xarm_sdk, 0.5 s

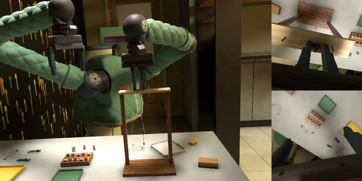R 434 -600 390, 0 0 -100, 0 -100 0, 110. L 628 -443 312, 0 0 -100, -80 -61 0, 22. Camera 1160 -1059 457, -66 73 -19, 75 66 -7
right.set_servo_cartesian([433.8, -600.0, 389.9, -179.9, 0.1, -0.1])
right.set_gripper_position(850)
left.set_servo_cartesian([627.6, -443.4, 312.1, 179.9, 0.0, -52.7])
left.set_gripper_position(170)

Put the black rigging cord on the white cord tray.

right.set_servo_cartesian([433.7, -599.8, 390.0, -179.9, 0.0, -0.1])
left.set_servo_cartesian([627.7, -443.9, 312.6, 179.9, 0.1, -52.7])
left.set_gripper_position(124)
